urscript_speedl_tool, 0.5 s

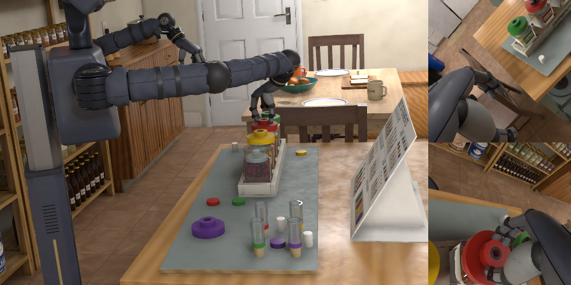R 126 494 1961, 0 100 0, -71 0 70, 37, tips 15 19 125, 25 71 126, 6 70 126, -10 41 66, -21 39 60. L -115 384 2347, 1 100 0, -89 1 45, 56, tips 16 -11 124, 23 -82 126, 6 -82 125, -10 -40 66, -21 -39 59. Base. Camera 669, -2 28 96, 100 8 0

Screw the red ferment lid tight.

speedl(in_tool([0.000, -0.001, -0.001, -0.01, 0.00, 1.67]), a=5) # right
rq_move(202) # right
set_thumb([0.007, 0.059, -0.020]) # right
set_index([-0.002, -0.034, -0.009]) # right
set_middle([-0.001, -0.029, -0.010]) # right
set_ring([0.000, 0.000, -0.009]) # right
set_little([0.000, 0.000, -0.008]) # right
speedl(in_tool([0.000, 0.000, 0.000, 0.00, 0.00, 0.00]), a=5) # left
rq_move(107) # left
set_thumb([0.000, 0.000, 0.000]) # left
set_index([0.000, 0.000, 0.000]) # left
set_middle([0.000, 0.000, 0.000]) # left
set_ring([0.000, 0.000, 0.000]) # left
set_little([0.000, 0.000, 0.000]) # left
set_base([0.000, 0.000, 0.000])
